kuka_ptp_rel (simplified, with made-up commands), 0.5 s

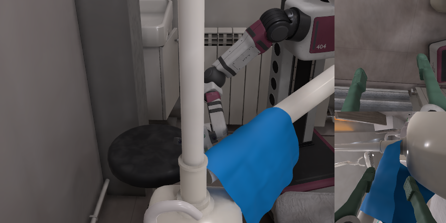R joints -15 47 84 59 42 -82, 411 -585 698, 89 -25 39, 44 20 -87, 60. L joints 31 66 74 62 -112 -7, 412 569 705, 0 0 -100, 0 -100 0, 100. Torso joints 473. Camera 1366 -892 1446, -83 18 -52, 23 97 -4

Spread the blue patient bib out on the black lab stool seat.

R: PTP_REL {A1 1.14, A2 0.16, A3 2.20, A4 4.03, A5 -2.83, A6 -3.46}
L: PTP_REL {A1 -0.01, A2 -0.05, A3 -0.05, A4 -0.06, A5 0.04, A6 -0.04}
